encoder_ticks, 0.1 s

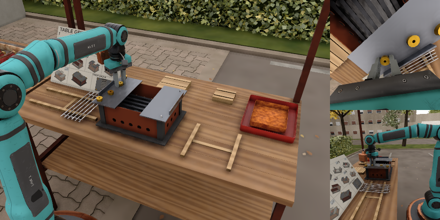R joints -15 -2 101 0 81 -66, 617 145 148, 0 0 -100, -99 16 0, 25. Base. Camera -106 -711 796, 62 52 -59, 64 -77 0
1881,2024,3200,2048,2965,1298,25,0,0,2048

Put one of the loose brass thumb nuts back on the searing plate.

1882,2023,3191,2048,2975,1298,0,0,0,2048
